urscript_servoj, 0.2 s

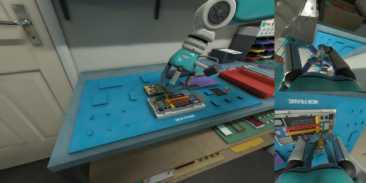R joints 41 76 -56 123 84 -60 18, 368 -266 63, 6 36 -93, 82 52 25, 7, tips 0 -10 122, 11 0 122, 0 11 123, -10 0 122. L joints 66 59 -61 124 -86 70 125, 356 124 159, -7 -41 -91, 63 68 -36, 6, tips 0 0 123, 19 0 91, 0 -19 91, -19 0 91. Torso joints 430. Base. Head -27 35. Camera 155 -40 259, 73 -37 -57, -45 -89 0
servoj([0.7223, 1.3208, -0.9687, 2.1462, 1.4608, -1.0541, 0.3159]) # right
rq_move(241) # right
set_thumb([0.000, -0.010, 0.122]) # right
set_index([0.011, 0.000, 0.122]) # right
set_middle([0.000, 0.011, 0.123]) # right
set_ring([-0.010, 0.000, 0.122]) # right
servoj([1.1563, 1.0241, -1.0688, 2.1606, -1.5001, 1.2273, 2.1849]) # left
rq_move(243) # left
set_thumb([0.000, 0.000, 0.123]) # left
set_index([0.019, 0.000, 0.091]) # left
set_middle([0.000, -0.019, 0.091]) # left
set_ring([-0.019, 0.000, 0.091]) # left
set_torso([0.430])
set_base([0.000, 0.000, 0.0000])
set_head([-0.4716, 0.6110])

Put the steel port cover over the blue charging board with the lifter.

servoj([0.7233, 1.3218, -0.9688, 2.1456, 1.4645, -1.0586, 0.3145]) # right
rq_move(255) # right
set_thumb([0.001, 0.012, 0.107]) # right
set_index([-0.021, 0.000, 0.098]) # right
set_middle([0.000, -0.021, 0.097]) # right
set_ring([0.021, 0.000, 0.097]) # right
servoj([1.1566, 1.0237, -1.0691, 2.1597, -1.5000, 1.2275, 2.1846]) # left
set_thumb([0.000, 0.000, 0.124]) # left
set_index([0.020, 0.000, 0.092]) # left
set_middle([0.000, -0.019, 0.092]) # left
set_ring([-0.020, 0.000, 0.092]) # left
set_head([-0.4711, 0.6122])
